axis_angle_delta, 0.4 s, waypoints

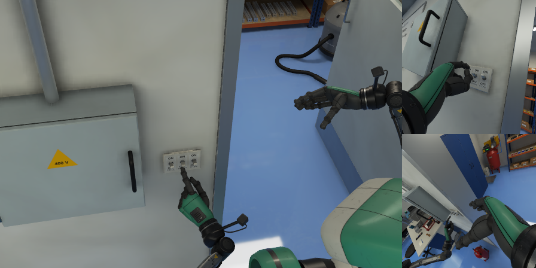R 455 -25 1420, -25 86 -44, 97 25 -7, 96, tips 15 -12 123, 21 106 124, 4 106 125, -13 107 122, -28 104 102. L 472 295 1164, 98 -10 -19, -20 -69 -70, 0, tips 33 -78 95, 30 -111 121, 5 -40 64, -10 -38 59, -22 -38 55. Camera -412 483 2251, 70 -16 -69, -20 -98 3

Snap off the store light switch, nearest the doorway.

right position: 0.0 0.0 0.0
left position: 0.8 -4.3 1.0; rotation: -0.07 -0.96 -0.26 2.3; thumb: 0.0 0.0 0.1; index: -0.1 0.0 0.1; middle: 0.0 0.0 0.0; ring: 0.0 -0.1 0.0; little: 0.0 0.0 0.0
